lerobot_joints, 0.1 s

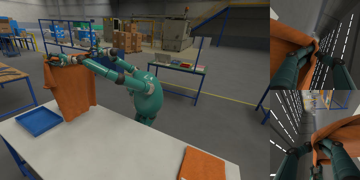R joints 130 35 -59 88 29 -107 -109, 554 -22 665, 97 -25 -5, -5 1 -100, 0, tips 0 -3 141, 12 4 144, -12 7 145. L joints 123 50 -74 37 94 -30 -157, 801 223 663, 97 -25 -5, 13 32 94, 0, tips 0 5 142, 12 -7 145, -12 -6 144. Torso joints 469. Base. Camera 431 1246 909, -23 -86 -45, -97 23 5
{"right_j1.pos": 129.6, "right_j2.pos": 34.6, "right_j3.pos": -58.8, "right_j4.pos": 88.0, "right_j5.pos": 28.6, "right_j6.pos": -107.1, "right_j7.pos": -109.4, "right_grip.pos": 0, "right_thumb_x.pos": 0.0, "right_thumb_y.pos": -3.1, "right_thumb_z.pos": 141.2, "right_index_x.pos": 11.5, "right_index_y.pos": 4.0, "right_index_z.pos": 143.6, "right_middle_x.pos": -11.5, "right_middle_y.pos": 6.6, "right_middle_z.pos": 145.3, "left_j1.pos": 122.7, "left_j2.pos": 49.6, "left_j3.pos": -74.1, "left_j4.pos": 36.7, "left_j5.pos": 93.7, "left_j6.pos": -30.1, "left_j7.pos": -157.0, "left_grip.pos": 0, "left_thumb_x.pos": 0.0, "left_thumb_y.pos": 4.9, "left_thumb_z.pos": 141.5, "left_index_x.pos": 11.5, "left_index_y.pos": -6.6, "left_index_z.pos": 144.5, "left_middle_x.pos": -11.5, "left_middle_y.pos": -5.8, "left_middle_z.pos": 144.1, "t1.pos": 468.7, "forward.pos": 0.0, "left.pos": 0.0, "turn_left.pos": 0.0}

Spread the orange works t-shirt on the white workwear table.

{"right_j1.pos": 129.5, "right_j2.pos": 34.8, "right_j3.pos": -58.7, "right_j4.pos": 88.2, "right_j5.pos": 28.8, "right_j6.pos": -107.1, "right_j7.pos": -109.6, "right_grip.pos": 0, "right_thumb_x.pos": 0.0, "right_thumb_y.pos": 16.6, "right_thumb_z.pos": 128.8, "right_index_x.pos": 11.5, "right_index_y.pos": -13.1, "right_index_z.pos": 134.5, "right_middle_x.pos": -11.5, "right_middle_y.pos": -13.5, "right_middle_z.pos": 134.2, "left_j1.pos": 122.7, "left_j2.pos": 49.6, "left_j3.pos": -74.2, "left_j4.pos": 36.7, "left_j5.pos": 93.6, "left_j6.pos": -30.1, "left_j7.pos": -156.7, "left_grip.pos": 0, "left_thumb_x.pos": 0.0, "left_thumb_y.pos": -15.9, "left_thumb_z.pos": 128.4, "left_index_x.pos": 11.5, "left_index_y.pos": 12.1, "left_index_z.pos": 135.3, "left_middle_x.pos": -11.5, "left_middle_y.pos": 11.5, "left_middle_z.pos": 135.1, "t1.pos": 468.8, "forward.pos": -0.1, "left.pos": 0.1, "turn_left.pos": 0.0}
